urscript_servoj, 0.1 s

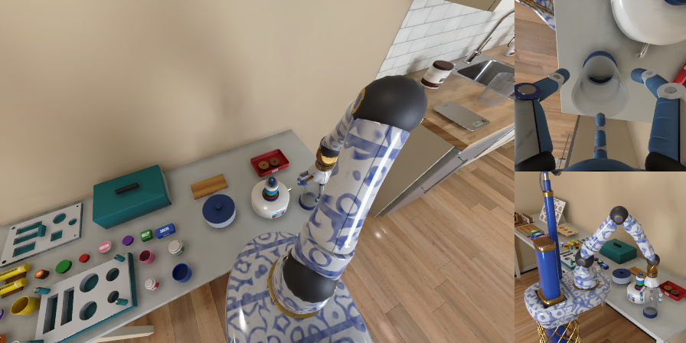R joints 46 31 11 121 -12 29 -15, 373 -228 126, 0 0 -100, 98 -19 0, 100, tips 0 -58 147, 50 29 147, -50 29 147. Torso joints 572. Base. Head -17 53. Camera 12 129 829, 58 -17 -80, -29 -96 0
servoj([0.8041, 0.5364, 0.2004, 2.1193, -0.2037, 0.5036, -0.2628])
rq_move(76)
set_thumb([0.000, -0.058, 0.147])
set_index([0.050, 0.029, 0.147])
set_middle([-0.050, 0.029, 0.147])
set_torso([0.572])
set_base([0.000, 0.000, 0.0000])
set_head([-0.2918, 0.9197])

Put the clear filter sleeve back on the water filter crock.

servoj([0.7991, 0.5514, 0.1931, 2.1213, -0.2100, 0.4831, -0.2582])
